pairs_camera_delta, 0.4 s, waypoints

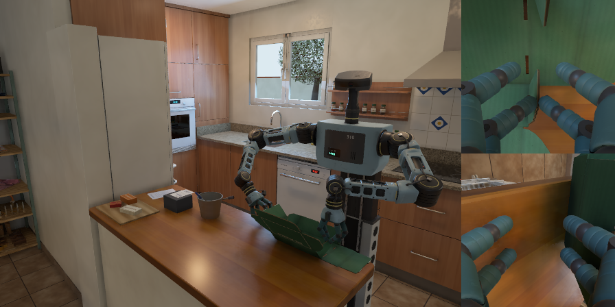R 171 306 1495, 50 80 -33, 49 -58 -66, 46, tips 19 -31 131, 19 31 131, -19 31 131, -19 -31 131. L 393 333 1215, 0 97 23, 69 16 -70, 32, tips 19 24 131, 19 -24 131, -19 -8 128, -19 8 129. Base. Camera 1627, -1 -97 -23

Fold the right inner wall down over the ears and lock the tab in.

R: position x=+0 y=+0 z=+0 grip=+1 thumb thumb_x=+0 thumb_y=+0 thumb_z=+0 index index_x=+0 index_y=+0 index_z=+0 middle middle_x=+0 middle_y=+0 middle_z=+0 ring ring_x=+0 ring_y=+0 ring_z=+0 | L: position x=+25 y=+18 z=+32 grip=+1 thumb thumb_x=+0 thumb_y=+0 thumb_z=+0 index index_x=+0 index_y=+1 index_z=+1 middle middle_x=+0 middle_y=+4 middle_z=-2 ring ring_x=+0 ring_y=-5 ring_z=-2 | base forward=+0 left=+0 turn_left=+0.0
